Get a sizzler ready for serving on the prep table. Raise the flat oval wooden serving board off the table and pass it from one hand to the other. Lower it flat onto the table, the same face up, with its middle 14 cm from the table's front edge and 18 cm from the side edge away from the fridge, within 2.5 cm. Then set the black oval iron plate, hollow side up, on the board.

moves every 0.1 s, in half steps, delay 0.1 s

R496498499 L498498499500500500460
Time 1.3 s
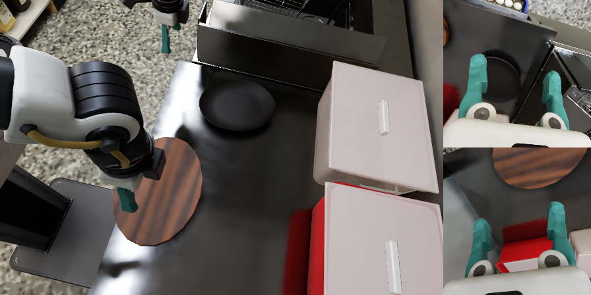C564 R479607285500600500522500598072e413518262 L482632388500600500522500598072e435522361

R492518506500498494500 L510506491496492499460
R482546515498494487500 L527520477491478497460
R475572523499492478500 L540528469485470495460
R476584528501492473500 L545532467484468492460
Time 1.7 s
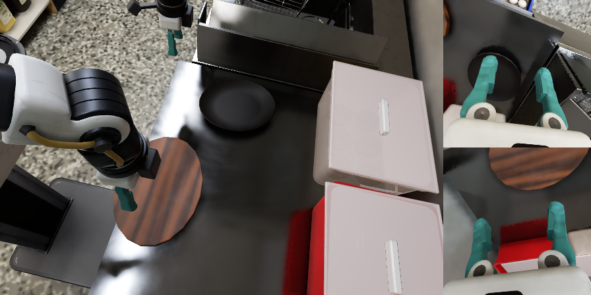C564 R477613287506600499519500598072e413518263 L486635386501600496512504599035e437524362

R475588530506492470500 L545532467484466492468
R473586529512494470500 L543530466484466492500
R473582529518496472500 L545530467484466492500
R473576529524498474500 L545530469484466492500
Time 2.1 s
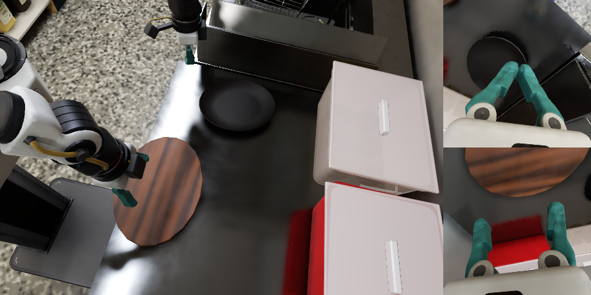C564 R473632294526597505514491599072e415520268 L495642379508599485489516598000e444530366

R471568528529500478500 L545530467483466494500
R468560527532502481500 L545530467484466492500
R466552524535502484500 L545530467486466493500
R464546524538502488500 L545530467484466492500
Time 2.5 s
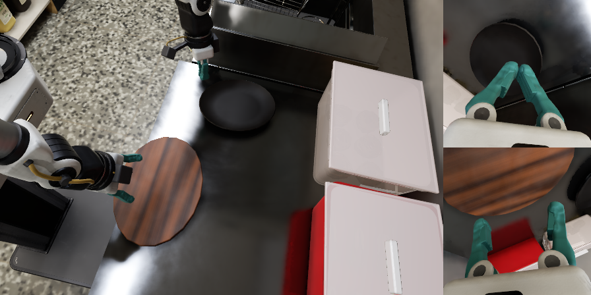C564 R467646300539589523511470595072e420526276 L505649373516596476466528590000e449537369

R464538519539502492500 L545530469484468492500
R463532517539504497500 L546532471484466492500
R461526514540504501500 L545534473484466492500
R463520510539504503500 L544536475484466492500
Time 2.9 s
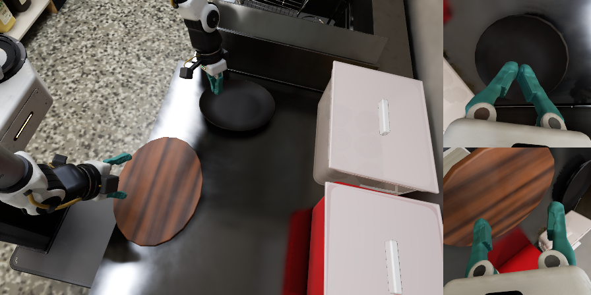C564 R460654304544578544512446583072e430534277 L515656366526592471448539576000e454544371

R464516507539502505500 L543536481486466493500
R465514505540502505500e548554478 L539536484486468493500
R472508501530502504500 L527526490489476494500
R485502499516500503500 L512512496
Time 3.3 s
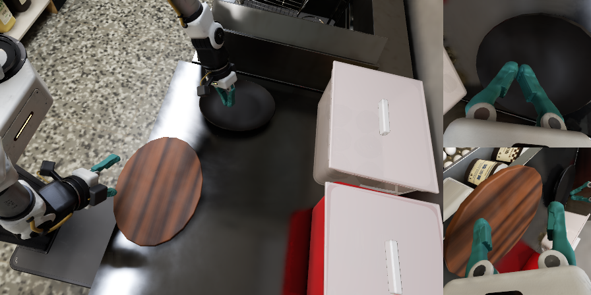C564 R453658306543564564516425565072e441547272 L524664362537587468433549556000e458556375

hold
hold
hold
hold
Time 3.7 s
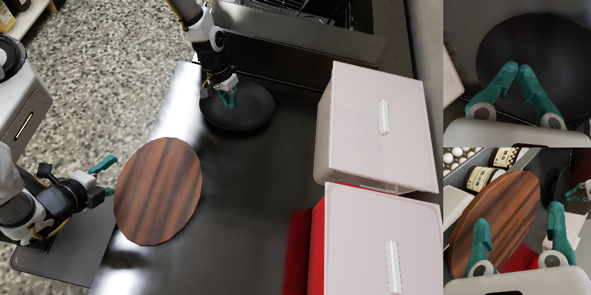C564 R453658306542563565516424563072e442547271 L525665362539587468433550555000e458557376

hold
R496498499 L496496499
L497496497
L497496497
R497498497
hold
